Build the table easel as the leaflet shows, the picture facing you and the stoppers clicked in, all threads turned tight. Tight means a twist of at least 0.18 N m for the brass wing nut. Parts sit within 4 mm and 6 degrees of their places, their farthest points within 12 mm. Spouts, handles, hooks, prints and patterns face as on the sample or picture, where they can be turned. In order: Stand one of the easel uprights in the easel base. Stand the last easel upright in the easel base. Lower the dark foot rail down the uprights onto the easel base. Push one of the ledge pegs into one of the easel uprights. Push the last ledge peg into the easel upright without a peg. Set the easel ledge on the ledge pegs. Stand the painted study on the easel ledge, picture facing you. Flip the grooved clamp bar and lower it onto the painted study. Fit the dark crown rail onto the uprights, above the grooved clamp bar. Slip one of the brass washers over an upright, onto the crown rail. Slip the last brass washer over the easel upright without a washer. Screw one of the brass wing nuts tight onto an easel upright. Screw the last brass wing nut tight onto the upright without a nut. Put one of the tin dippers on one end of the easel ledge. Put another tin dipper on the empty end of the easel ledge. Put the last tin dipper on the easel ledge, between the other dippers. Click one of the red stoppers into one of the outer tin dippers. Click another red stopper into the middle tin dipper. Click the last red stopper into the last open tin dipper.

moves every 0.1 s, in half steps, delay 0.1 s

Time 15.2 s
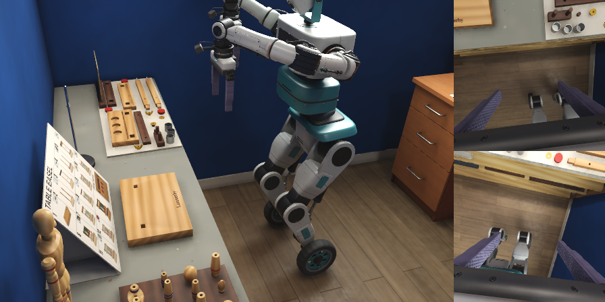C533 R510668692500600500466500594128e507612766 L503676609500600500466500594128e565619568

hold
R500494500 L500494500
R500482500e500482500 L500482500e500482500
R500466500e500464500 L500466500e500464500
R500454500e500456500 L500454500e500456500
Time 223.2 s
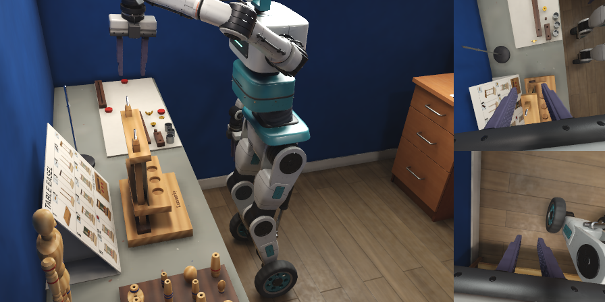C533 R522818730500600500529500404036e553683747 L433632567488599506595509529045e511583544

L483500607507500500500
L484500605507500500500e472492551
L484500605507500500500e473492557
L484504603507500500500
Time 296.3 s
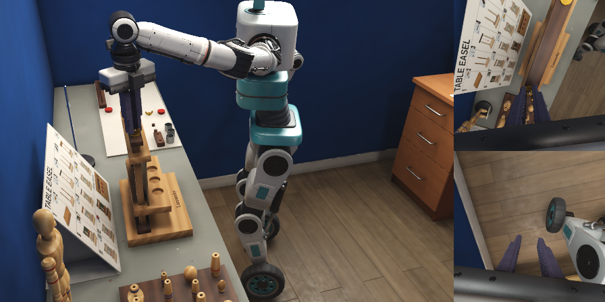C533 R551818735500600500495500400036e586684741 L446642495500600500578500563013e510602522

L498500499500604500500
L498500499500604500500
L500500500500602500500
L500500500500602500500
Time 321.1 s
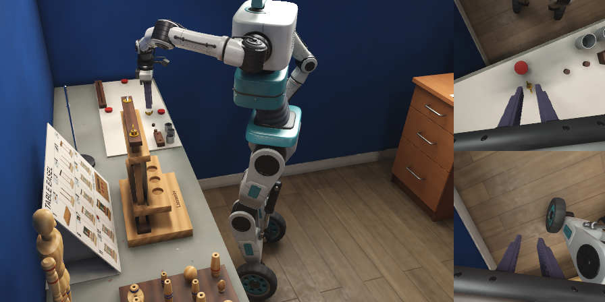C533 R566818734500600500478500403036e601683734 L424719682501600500507500400028e454619621

hold
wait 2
L498500499500496500500
L498500499499492502500
L497500500499486502500
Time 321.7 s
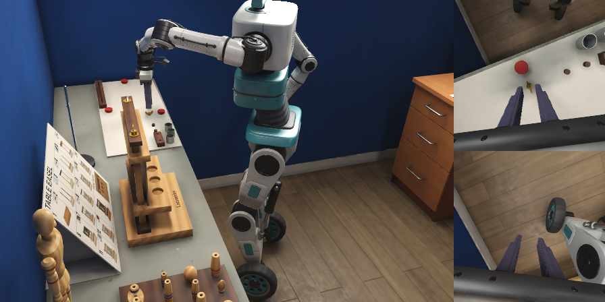C533 R566818734500600500478500403036e601683734 L424719681500600500509500400028e453619620

L499500502500480500500e500504497
L498500499500476500500e497508490
L497500498500478500500
L498500499500484500500
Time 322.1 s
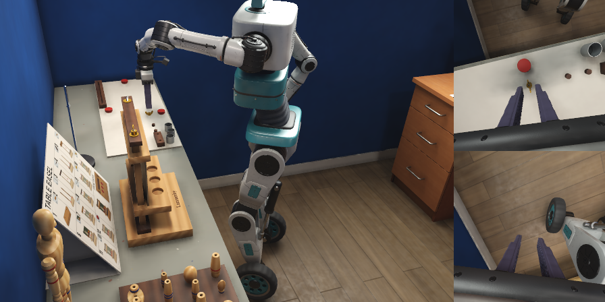C533 R566818734500600500478500403036e601683734 L424719681500600500524500403028e453619620

L499500502500490500500
hold
hold
hold
L500504500
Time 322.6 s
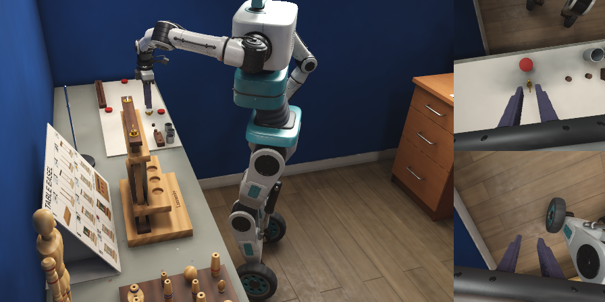C533 R566818734500600500478500403036e601683734 L423719681500600500530500405028e453620620

L500510500
L500522500
L500530500499498502500
L501534498
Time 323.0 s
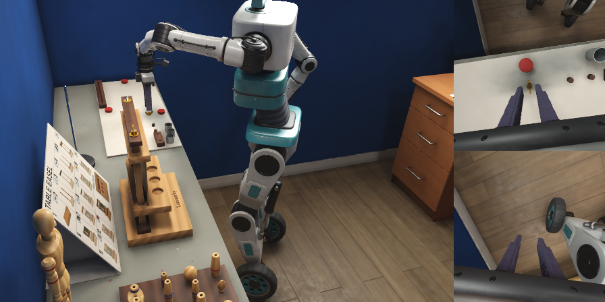C533 R566818734500600500478500403036e601683734 L423722681500600500530500405028e453621621

L502532501
L502524501
L500514500
hold
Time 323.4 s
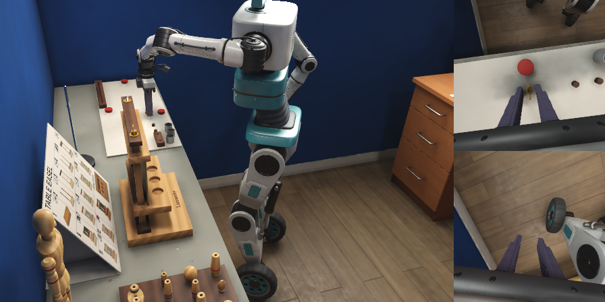C533 R566818734500600500478500403036e601683734 L424728682499600499531500405028e454626622

hold
L500500500500500500472
hold
hold
hold
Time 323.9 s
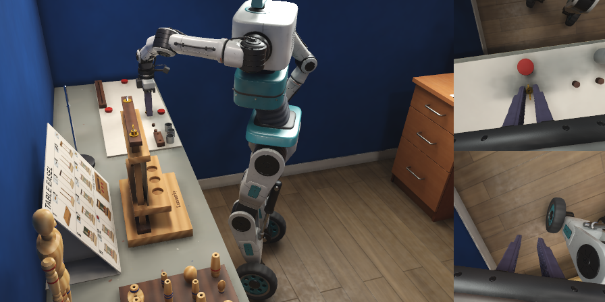C533 R566818734500600500478500403036e601683734 L424728682499600499531500405014e454626622

hold
L500494500
L500484500
L500470497500498500500
L498456496500496500500
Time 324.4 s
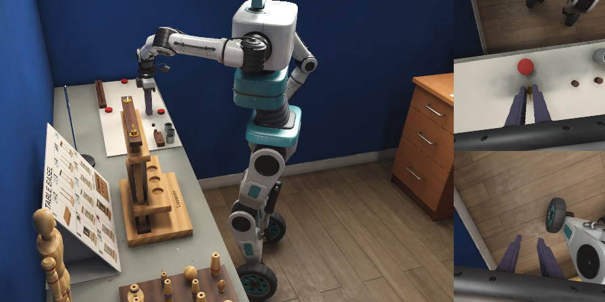C533 R566818734500600500478500403036e601683734 L424727682499600499531500405014e454625622

L493444485501490498500
L487434473501482498500
L481428461500474500500
L478428452498466499500
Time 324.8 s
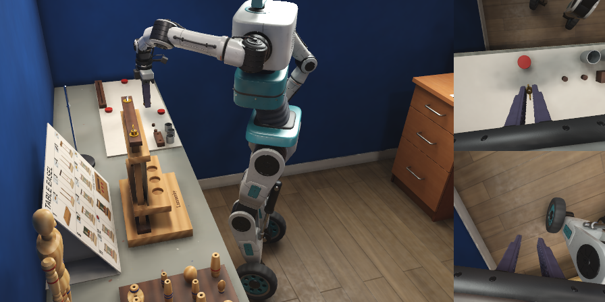C533 R566818734500600500478500403036e601683734 L422715678499600500538500408014e452616617

L476428448498464499500
L476426445500464500500
L476426445500462500500
L476426445498462499500
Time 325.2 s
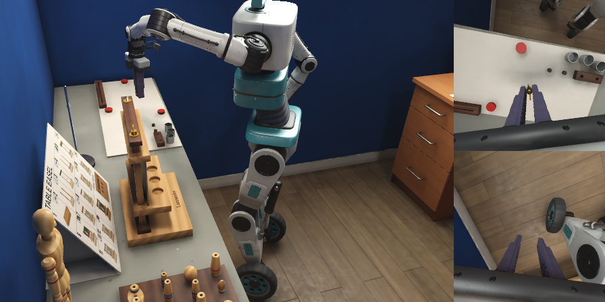C533 R566818734500600500478500403036e601683734 L418701669499600500559500419014e452605606

L476426445498462499500
L473426445500464500500
L473428445500464500500
L475428447500462500500e510478460
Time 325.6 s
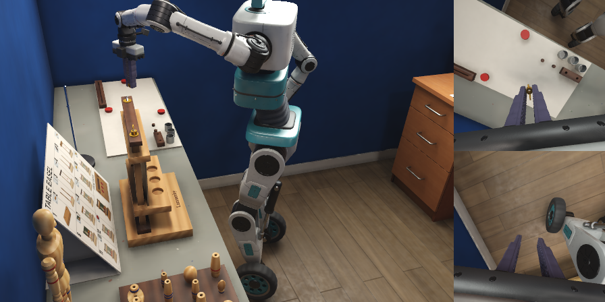C533 R566818734500600500478500403036e601683734 L412682655499600500582500442014e455596596

L475426447500462500500e510482463
L474426444500464500500
L476428445498464499500
L475428447498462499500
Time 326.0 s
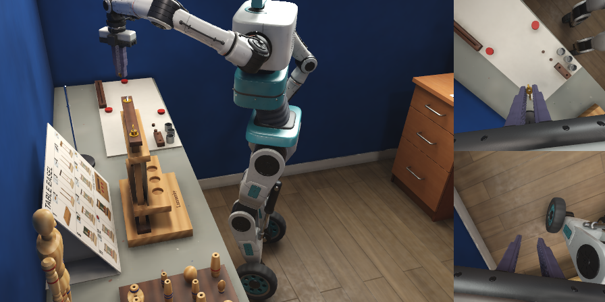C533 R566818734500600500478500403036e601683734 L406666642499600500595501468014e458590587

L475426447500462500500
L476426445499464502500
L476426445499464502500
L475430447500464500500
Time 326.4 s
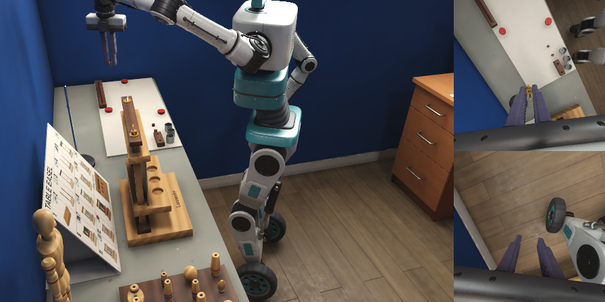C533 R566818734500600500478500403036e601683734 L401649630499600500600501497014e461586584

L476436452498466499500
L481446459498472499500
L487462473499480502500
L493476482499488502500
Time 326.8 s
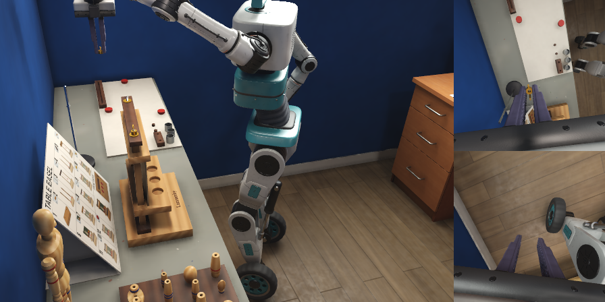C533 R566818734500600500478500403036e601683734 L396635619500600500598500522014e461584587

L496488492
hold
L500502500
hold
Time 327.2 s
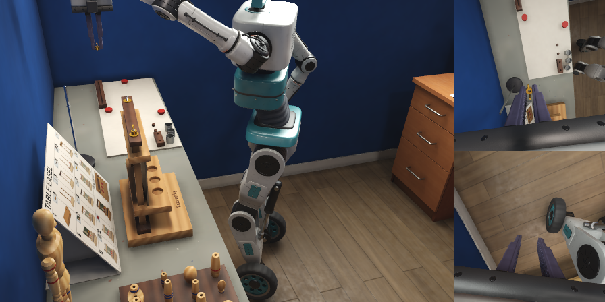C533 R566818734500600500478500403036e601683734 L395631617499600499596501527014e461584588

B500500501
B500500508
B500500521
B500500535
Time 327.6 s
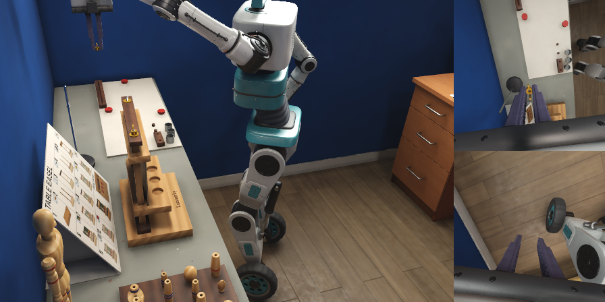C533 R565818734500600500479500402036e600683734 L395631616499600499596501528014e462584587

L500500497 B500500548
R497500500 L501500496500498500500 B500500558
B500500565
B500500569
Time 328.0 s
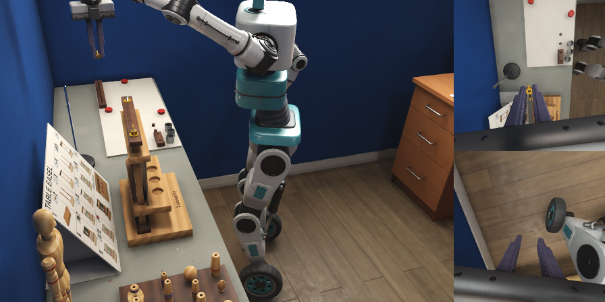C533 R553818735500600500492500400036e588683740 L401631594499600499591501542014e472584575

B500500571
B500500569
B500500563
B500500554
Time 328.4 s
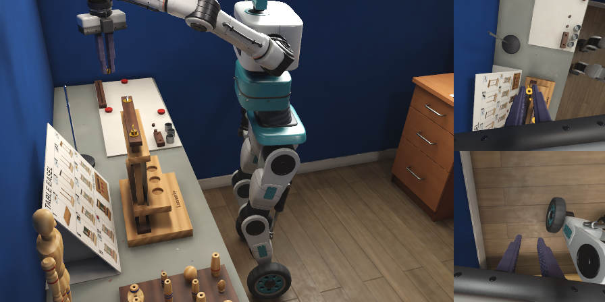C533 R535818734500600500514500401036e568683746 L417631562499600499580501561014e490584559

B500500543
L499500502 B500500530
R502500501 B500500516
L498500503
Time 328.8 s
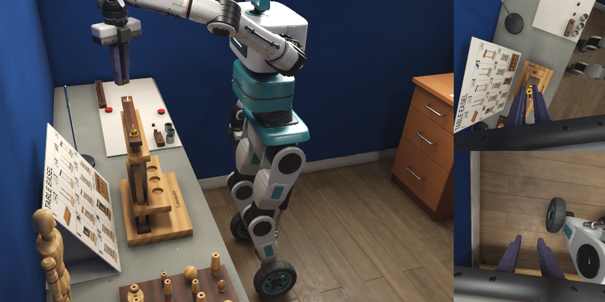C533 R523818730500600500527500404036e554683747 L430631545499600499570501571014e503584552

R502500501
hold
L500500500
hold
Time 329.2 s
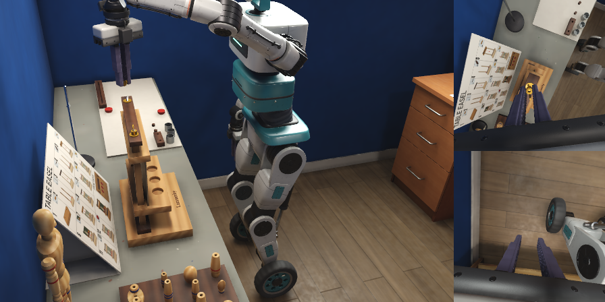C533 R523818730500600500528500404036e554683747 L431631544500600499570501571014e503584552

hold
L501504498
L502508497
L505514496
L506520495
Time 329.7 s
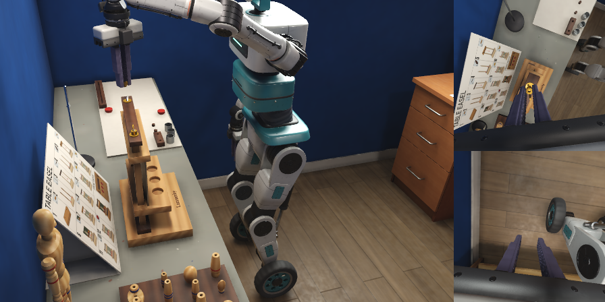C533 R523818730500600500528500404036e554683747 L431632544500600499570501571014e504584551

L506522495
L505522496503500500500
L502520497
L501518498
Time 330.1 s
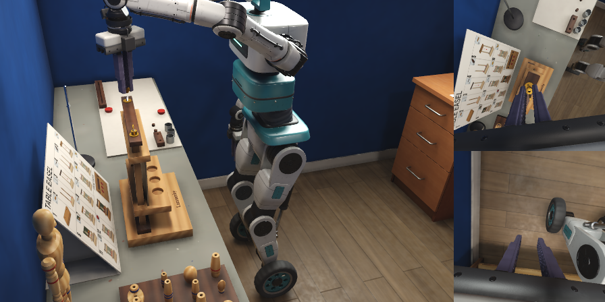C533 R523818730500600500528500404036e554683747 L433637543500600500570500572014e506584547

L501514498
L501510498
L500508500
hold
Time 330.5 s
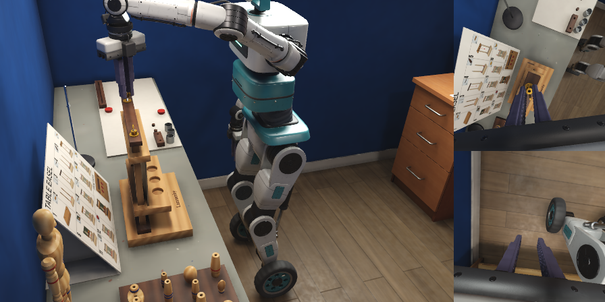C533 R523818730500600500528500404036e554683747 L433640543500600500570500571014e507585546

L500502500
hold
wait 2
L500502500
L500506500
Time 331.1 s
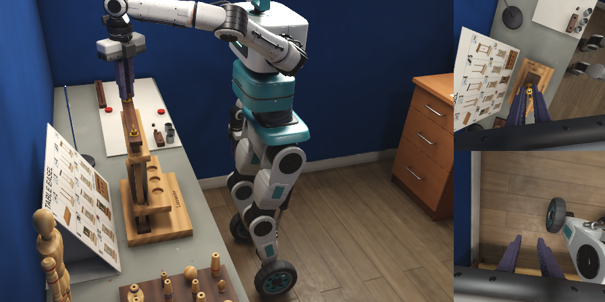C533 R523818730500600500528500404036e554683747 L433641543500600500570500571014e507585545

L500508500
L500506500500504500500
L502504501500524500500
L500504500500548500500
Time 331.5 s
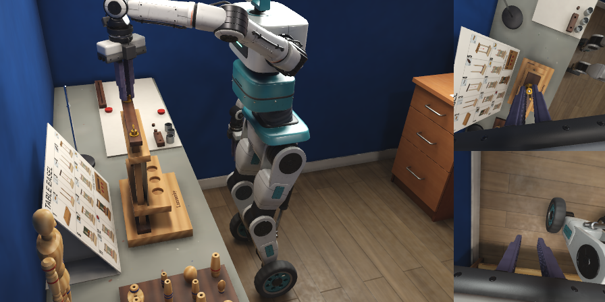C533 R523818730500600500528500404036e554683747 L433642543500600500571500571014e507586545

L500504500500574500500
L500504500500594500500
L500504500500602500500
L500504500501604498500
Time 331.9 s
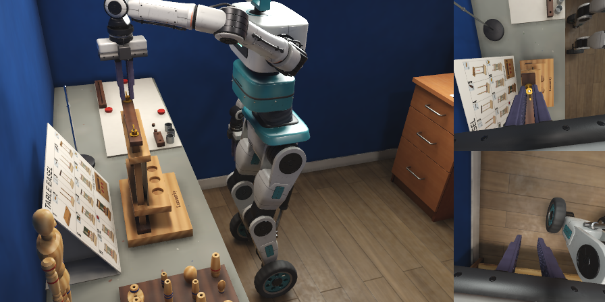C533 R523818730500600500528500404036e554683747 L433642543500600499597501526014e507587544

L500504500501606498500
L500504500500604500500
L502504501500604500500e501502496
L500504500501604498500
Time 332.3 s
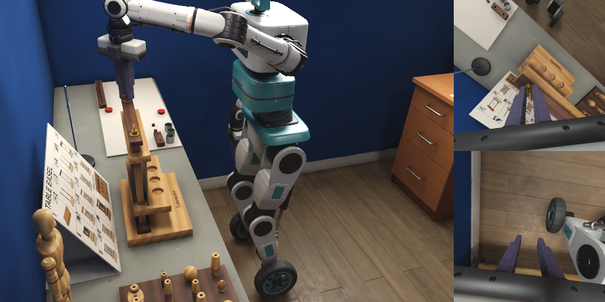C533 R523818730500600500528500404036e554683747 L433642543500600500587500450014e507589542

L500504500500604497500
L500504500500604500500
L500504500500604500500
L500504500501604498500
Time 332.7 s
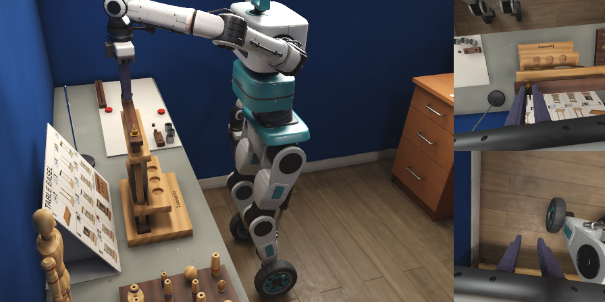C533 R523818730500600500528500404036e554683747 L433642543500600499526500403014e506591542

L500504500501604498500
L500504500500604500500
L500504500500604500500
L500504500501604498500e498504499
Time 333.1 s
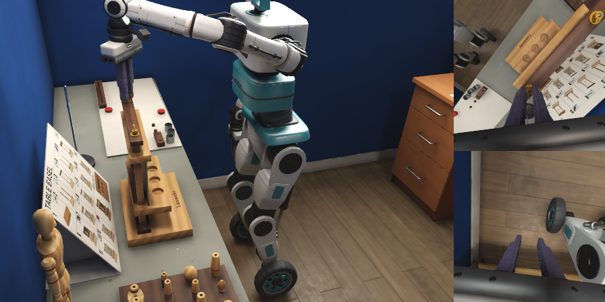C533 R523818730500600500528500404036e554683747 L433642543500600499450499414014e506593541

L500504500501604498500
L500504500501604498500
L501504498501604498500
L501504498500604500500
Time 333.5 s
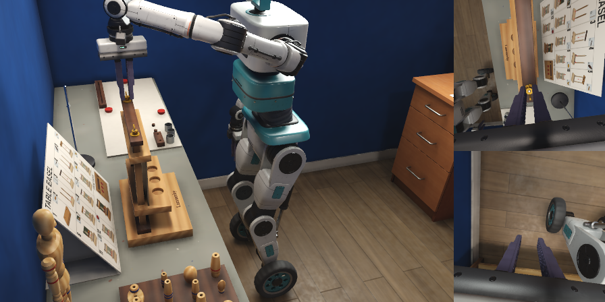C533 R523818730500600500528500404036e553683747 L433642543500600500403500475014e505594540

L500504500498604499500
L500504500500604497500
L500504500501604498500
L500502500500600500500e501502498
